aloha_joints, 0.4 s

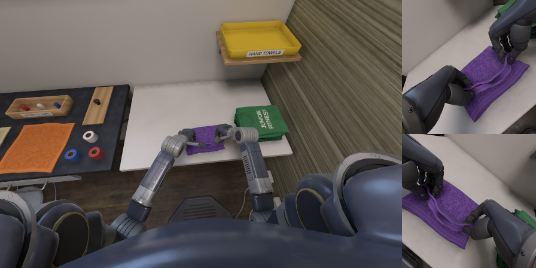R joints 5 -3 -6 98 15 -61 -11, 443 -136 833, -4 15 -99, 98 21 -1, 1, tips 16 35 125, 22 51 126, 9 52 126, -13 47 122, -28 49 109. L joints 10 2 -41 93 -4 -55 22, 438 -2 832, 0 -16 -99, -98 22 -3, 1, tips 16 -40 124, 21 -58 126, 1 -55 126, -13 -49 122, -27 -51 109. Torso joints 666. Base. Head -6 60. Camera 98 -8 1510, 50 -5 -87, -11 -99 0
[0.180, 0.035, -0.709, 1.624, -0.068, -0.959, 0.389, 0.01, 0.016, -0.040, 0.124, 0.021, -0.058, 0.126, 0.001, -0.055, 0.126, -0.013, -0.049, 0.122, -0.027, -0.051, 0.109, 0.091, -0.047, -0.108, 1.715, 0.264, -1.069, -0.197, 0.01, 0.016, 0.035, 0.125, 0.022, 0.051, 0.126, 0.009, 0.052, 0.126, -0.013, 0.047, 0.122, -0.028, 0.049, 0.109, 0.666, 0.000, 0.000, 0.000, -0.106, 1.048]

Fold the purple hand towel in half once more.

[0.185, -0.009, -0.701, 1.672, -0.116, -0.901, 0.383, 0.00, 0.022, -0.081, 0.098, 0.019, -0.031, 0.113, 0.005, -0.042, 0.119, -0.013, -0.049, 0.122, -0.027, -0.051, 0.109, 0.099, -0.104, -0.096, 1.771, 0.310, -0.976, -0.251, 0.00, 0.022, 0.083, 0.097, 0.018, 0.025, 0.112, 0.005, 0.038, 0.118, -0.013, 0.048, 0.121, -0.028, 0.049, 0.109, 0.666, 0.000, 0.000, 0.000, -0.106, 1.048]
